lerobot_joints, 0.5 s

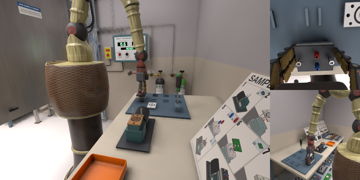R joints 5 17 55 98 1 11 6, 437 -37 28, -1 0 -100, -21 -98 0, 90. Torso joints 412. Camera 426 -908 336, -4 96 -28, 100 3 -3
{"j1.pos": 5.4, "j2.pos": 17.0, "j3.pos": 54.9, "j4.pos": 97.7, "j5.pos": 0.5, "j6.pos": 10.6, "j7.pos": 6.4, "grip.pos": 69, "t1.pos": 411.7}

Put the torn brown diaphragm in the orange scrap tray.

{"j1.pos": 6.2, "j2.pos": 9.0, "j3.pos": 51.5, "j4.pos": 103.3, "j5.pos": 0.2, "j6.pos": 16.3, "j7.pos": 7.4, "grip.pos": 47, "t1.pos": 411.7}
